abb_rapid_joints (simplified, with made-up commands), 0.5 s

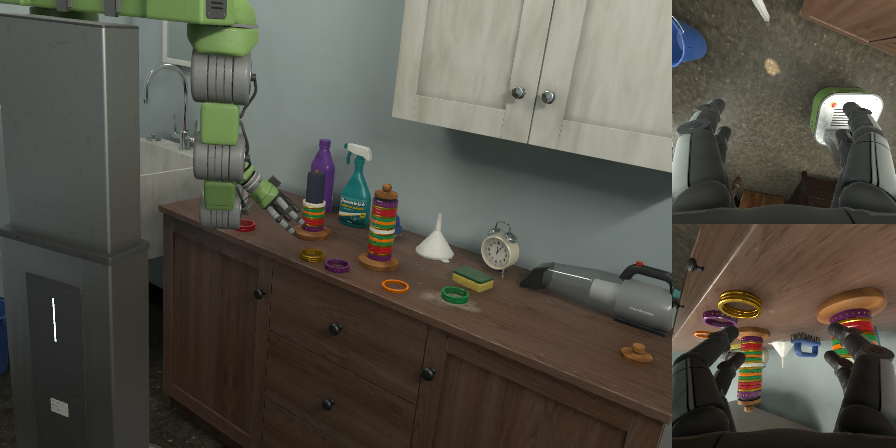R joints -29 6 16 82 90 119 127, 552 -154 90, 41 -64 -65, 84 54 0, 100, tips 18 -58 147, 18 58 147, -18 58 147, -18 -57 147. L joints 45 -14 54 67 52 -137 97, 364 478 59, 0 0 -100, 0 -100 0, 126, tips 18 74 147, 18 -74 147, -18 -74 147, -18 74 147. Torso joints 737. Base. Camera -987 -876 646, 89 34 -31, 39 -92 9
T_ROB_R: MoveAbsJ [-29.0,6.2,16.0,82.2,90.1,118.7,126.6], v10, fine, tool0;
T_ROB_R: g_MoveTo 99.8;
T_ROB_R: Set_thumb [18.1,-58.2,146.6];
T_ROB_R: Set_index [18.4,57.6,147.1];
T_ROB_R: Set_middle [-18.4,58.1,146.8];
T_ROB_R: Set_ring [-18.4,-57.2,147.1];
T_ROB_L: MoveAbsJ [44.7,-13.8,53.8,67.4,51.8,-137.1,97.1], v10, fine, tool0;
T_ROB_L: g_MoveTo 126.1;
T_ROB_L: Set_thumb [18.4,74.0,146.6];
T_ROB_L: Set_index [18.4,-74.1,146.5];
T_ROB_L: Set_middle [-18.4,-74.1,146.5];
T_ROB_L: Set_ring [-18.4,74.1,146.5];
Set_torso [736.9];
Set_base [0.0,0.0,0.0];

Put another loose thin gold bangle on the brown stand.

T_ROB_R: MoveAbsJ [-21.6,-2.8,15.1,90.0,94.6,111.7,128.9], v200, fine, tool0;
T_ROB_R: g_MoveTo 100.1;
T_ROB_R: Set_thumb [18.1,-58.7,145.8];
T_ROB_R: Set_index [18.4,58.0,147.0];
T_ROB_R: Set_middle [-18.4,58.4,147.0];
T_ROB_R: Set_ring [-18.4,-57.6,147.1];
T_ROB_L: MoveAbsJ [44.7,-13.7,53.7,67.3,51.7,-137.0,97.0], v10, fine, tool0;
Set_base [-0.2,-0.1,0.0];
